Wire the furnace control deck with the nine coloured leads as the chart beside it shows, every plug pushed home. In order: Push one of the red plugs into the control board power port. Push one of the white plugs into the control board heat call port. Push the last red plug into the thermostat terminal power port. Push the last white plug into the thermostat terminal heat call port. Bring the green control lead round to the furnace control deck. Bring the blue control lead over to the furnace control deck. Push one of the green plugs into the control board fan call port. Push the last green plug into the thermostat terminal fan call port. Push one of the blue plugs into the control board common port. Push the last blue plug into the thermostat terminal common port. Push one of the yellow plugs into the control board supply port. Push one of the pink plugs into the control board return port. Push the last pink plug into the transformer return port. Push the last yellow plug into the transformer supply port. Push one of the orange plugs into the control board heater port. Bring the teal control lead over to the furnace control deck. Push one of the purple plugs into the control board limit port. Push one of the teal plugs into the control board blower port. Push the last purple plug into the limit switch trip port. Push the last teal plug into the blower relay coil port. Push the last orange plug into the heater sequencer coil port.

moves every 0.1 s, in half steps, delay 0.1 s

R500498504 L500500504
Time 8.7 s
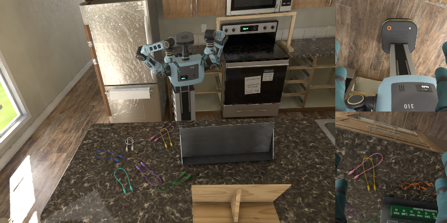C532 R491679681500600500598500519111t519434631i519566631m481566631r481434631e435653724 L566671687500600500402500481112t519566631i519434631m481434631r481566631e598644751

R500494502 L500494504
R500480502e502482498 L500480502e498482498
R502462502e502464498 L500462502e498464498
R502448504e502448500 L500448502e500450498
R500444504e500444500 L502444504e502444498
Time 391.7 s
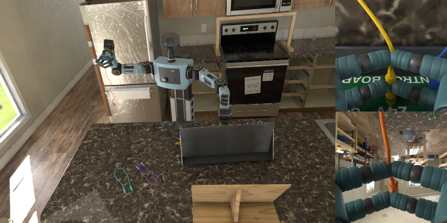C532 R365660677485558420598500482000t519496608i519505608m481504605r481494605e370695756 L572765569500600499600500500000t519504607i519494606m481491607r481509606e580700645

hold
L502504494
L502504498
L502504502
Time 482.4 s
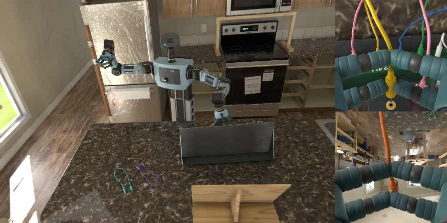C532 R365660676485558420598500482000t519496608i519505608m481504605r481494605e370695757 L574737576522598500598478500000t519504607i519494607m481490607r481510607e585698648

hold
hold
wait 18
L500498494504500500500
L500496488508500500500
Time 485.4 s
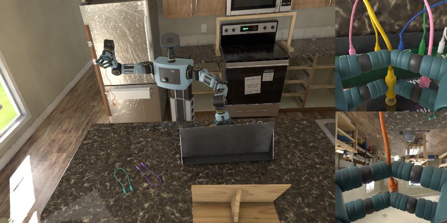C532 R365660677485558420598500482000t519496608i519505608m481504605r481494605e370695757 L574738571521598504598479499000t519504608i519494607m481490607r481510607e578697643

L500500480
L500500480
L500500480
L500502478m500516486r500484486
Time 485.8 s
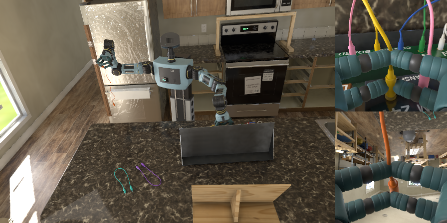C532 R365660677485558420598500482000t519496608i519505608m481504605r481494605e370695756 L574737570521598504598479499000t519505608i519494608m481491606r481509606e575697641

Lt500487488m500517485r500483484
hold
L502506494i500519482
L502506498
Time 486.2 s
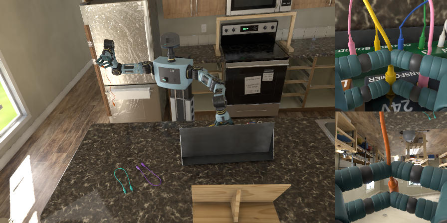C532 R365660678485558420598500482000t519496608i519505608m481504605r481494605e370695756 L574737568522598504598479499000t519505608i519494608m481491606r481509607e572696640

L502506502
L502506504
hold
L500504504
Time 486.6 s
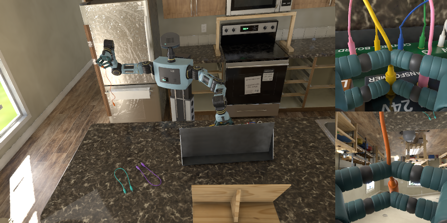C532 R365660677485558420598500482000t519496608i519505608m481504605r481494605e370695756 L574737568522598503598478499000t519505608i519494608m481491607r481509607e574696641

L500504504
hold
hold
hold
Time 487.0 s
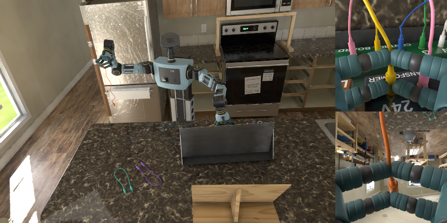C532 R365660676485558420598500482000t519496608i519505608m481504605r481494605e370695756 L574737568521598503598479499000t519505608i519494608m481491607r481509607e574697641

hold
hold
hold
Li500519481
hold
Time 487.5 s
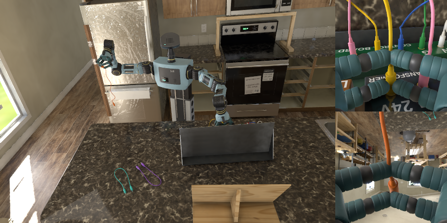C532 R365660676485558420598500482000t519496608i519505608m481504605r481494605e370695757 L574737569521598503598479499000t519505608i519494608m481491607r481509607e575697641

hold
hold
hold
hold
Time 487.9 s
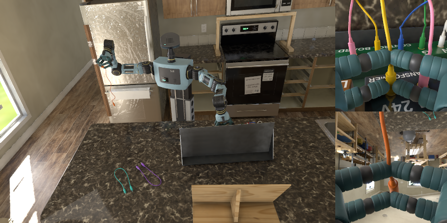C532 R365660676485558420598500482000t519496608i519505608m481504605r481494605e370695757 L574737569521598503598479499000t519505608i519494608m481491607r481509607e575697641

hold
hold
hold
hold
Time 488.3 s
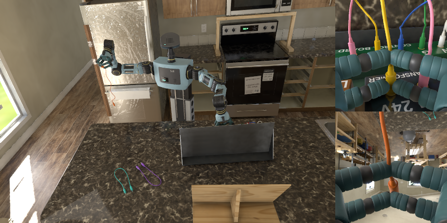C532 R365660676485558420598500482000t519496608i519505608m481504605r481494605e370695757 L574737569521598503598479499000t519505608i519494608m481491607r481509607e575697641

hold
R508502488500498500500
R519506470502496500500
R533514441504490500500
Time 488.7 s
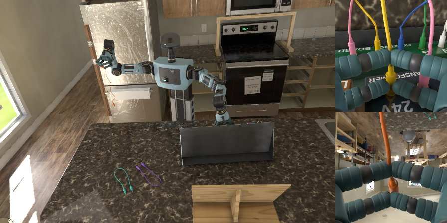C532 R365660676485558420598500482000t519496608i519505608m481504605r481494605e370695756 L574737569521598503598479499000t519505608i519494608m481491607r481509607e575697641

R546522415506486498500
R558528391508482498500
R569530375510480498500
R575532368510480500500
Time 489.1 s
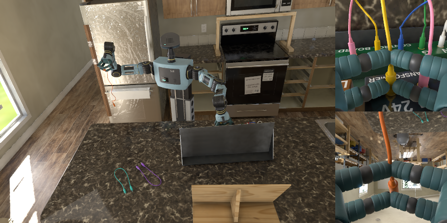C532 R371663664491561421599500488000t519496608i519505608m481504605r481494605e370695746 L574737569521598503598479499000t519505608i519494608m481491607r481509607e575697641

R577532364510478500500
R577534362508478500500
R577534362508478502500
R577536364508478502500
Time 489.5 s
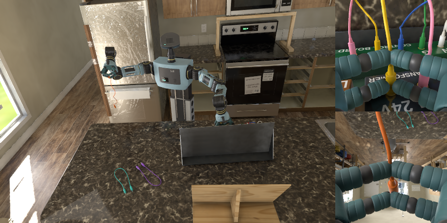C532 R383668642501566425600499500000t519496608i519505608m481504605r481494605e375694729 L574737569521598503598479499000t519505608i519494608m481491607r481509607e575697641

R577538370510476502500
R578550388514470502500
R582562414520462504500
R585582448528452509500
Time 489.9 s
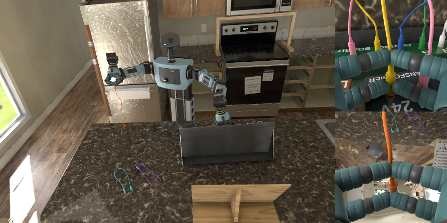C532 R395675621510571430599500514000t519496608i519505608m481504605r481494605e384690713 L574737569521598503598479499000t519505608i519494608m481491607r481509607e575697641

R588598478534442513500
R590610502538434519500
R592618514540430523500
R592620518539428527500
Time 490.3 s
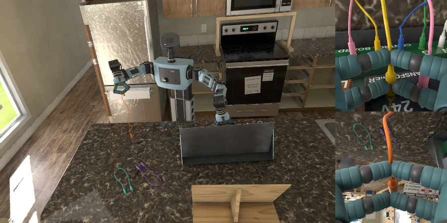C532 R409690615524582449591501542000t519496608i519505608m481504605r481494605e392691704 L574737569521598503598479499000t519505608i519494608m481491607r481509607e575697641

R592622520537428529500
R592622518533430531500
R592622518527436531500
R594624516521442526500
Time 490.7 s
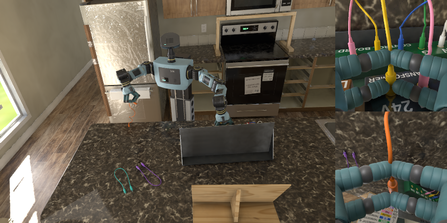C532 R424710618524594477567501574000t519496608i519505608m481504605r481494605e400693698 L574737569521598503598479499000t519505608i519494608m481491607r481509607e575697641

R596626516516450524500
R596628516512454520500e548554479
R596628516508458520500e552558479
R598630516506458518500
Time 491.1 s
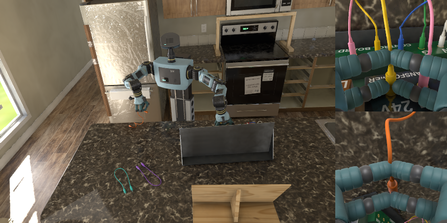C532 R439730620515599493542500591000t519496608i519505608m481504605r481494605e408700693 L574737569521598503598479499000t519505608i519494608m481491607r481509607e575697641

R598628516506460518500
R596628514504460518500
R592624514502462518500
R582616512502466516500
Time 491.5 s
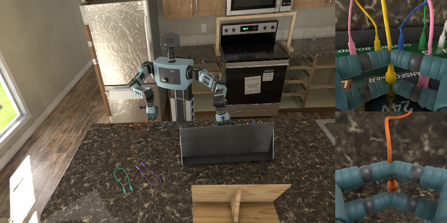C532 R454751622505600499520500598000t519496608i519505608m481504605r481494605e417708690 L574737569521598503598479499000t519505608i519494608m481491607r481509607e575697641

R566602511500474512500
R544586509500482508500
R526572505
R512560502 L500504504
